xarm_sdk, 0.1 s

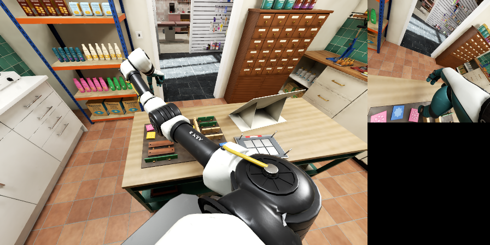R 686 -344 302, -1 -1 -100, 51 -86 1, 64, tips 15 7 124, 24 87 126, 6 86 125, -10 40 66, -22 39 60. Base. Head -40 46. Camera 67 -39 693, 53 -45 -72, -64 -77 1
arm.set_servo_cartesian([685.7, -344.0, 301.7, 179.7, 0.7, 30.4])
arm.set_gripper_position(571)
arm.move_thumb(15.2, 7.0, 124.4)
arm.move_index(23.8, 86.6, 125.6)
arm.move_middle(6.0, 86.4, 125.3)
arm.move_ring(-10.0, 40.5, 66.3)
arm.move_little(-21.6, 39.0, 59.8)
base.move(0.0, 0.0, 0.0)
head.move(-40.0, 45.8)

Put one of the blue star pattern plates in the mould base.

arm.set_servo_cartesian([679.4, -354.8, 302.5, 180.0, -0.1, 30.4])
arm.set_gripper_position(573)
arm.move_thumb(15.2, 6.8, 124.4)
arm.move_index(23.8, 86.4, 125.6)
arm.move_ring(-10.1, 40.8, 66.3)
arm.move_little(-21.5, 39.1, 59.8)
base.move(0.1, 2.8, 0.4)
